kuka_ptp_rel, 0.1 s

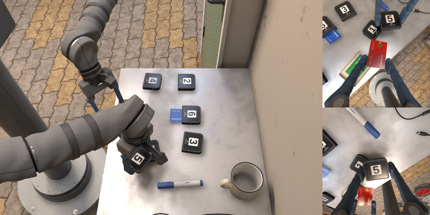R joints 91 33 -105 78 127 -93 94, 597 -200 887, -8 5 -100, -41 -91 -1, 68. L joints 76 18 -91 109 80 -87 78, 499 -81 897, 35 -29 -89, -66 -75 -1, 53. Camera 778 -561 1702, -15 55 -82, 98 19 -5

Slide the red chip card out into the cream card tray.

R: PTP_REL {A1 -0.54, A2 1.26, A3 0.61, A4 0.59, A5 -1.27, A6 -0.09, A7 -4.08}
R: GRIP(59.6)
L: PTP_REL {A1 0.12, A2 1.94, A3 0.37, A4 -0.24, A5 2.54, A6 0.95, A7 -6.90}
L: GRIP(46.8)
